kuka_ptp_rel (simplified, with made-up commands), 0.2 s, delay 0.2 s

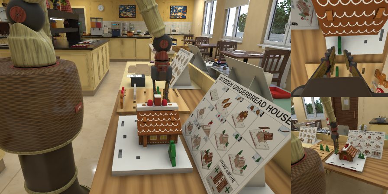R joints -12 27 37 90 0 25 91, 560 113 102, 0 0 -100, -98 -20 0, 27. Torso joints 350. Base. Camera 594 -718 445, -12 93 -35, 99 13 1

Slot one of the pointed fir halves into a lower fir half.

PTP_REL {A1 -4.03, A2 -0.88, A3 -1.45, A4 -0.55, A5 0.13, A6 3.04, A7 4.32}
